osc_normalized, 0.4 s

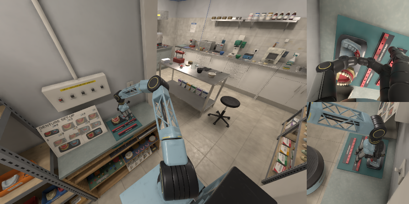R 848 -34 62, 0 0 -100, -96 -28 0, 0, tips 0 -12 157, 30 95 176, 0 8 159, -30 97 176. Camera 11 155 914, 63 -44 -64, -57 -82 0

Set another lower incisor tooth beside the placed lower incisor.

[0.001, -0.003, -0.035, 0.000, 0.000, 0.000, 1.00, 0.000, 0.000, 0.000, 0.000, 0.000, 0.000, 0.000, 0.000, 0.000, 0.000, 0.000, 0.000]
